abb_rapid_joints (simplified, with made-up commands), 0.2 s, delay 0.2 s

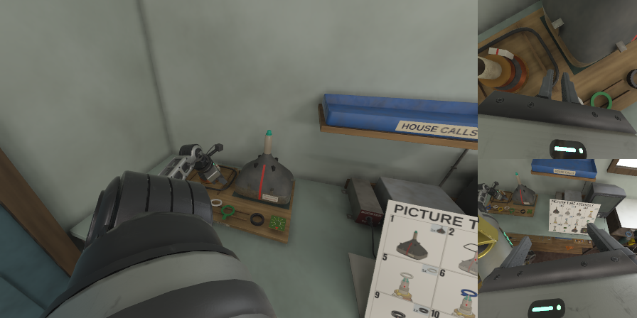R joints 38 113 36 123 -28 73 -7, 211 -179 590, 57 61 -55, 81 -52 26, 110. L joints -29 38 60 91 -120 72 -42, 258 661 84, 55 17 -82, 10 -99 -14, 17. Torso joints 430. Base. Head 66 31. Camera 77 83 547, 35 78 -51, 91 -41 0
T_ROB_R: MoveAbsJ [38.4,113.0,36.0,122.7,-28.3,72.8,-7.0], v10, fine, tool0;
T_ROB_R: g_MoveTo 110.0;
T_ROB_L: MoveAbsJ [-28.5,37.6,60.1,90.7,-119.6,72.2,-41.9], v10, fine, tool0;
T_ROB_L: g_MoveTo 17.0;
Set_torso [430.1];
Set_base [0.0,0.0,0.0];
Set_head [66.1,30.9];

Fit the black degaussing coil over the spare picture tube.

T_ROB_L: MoveAbsJ [-26.9,37.1,59.5,89.3,-121.6,71.7,-41.7], v40, fine, tool0;
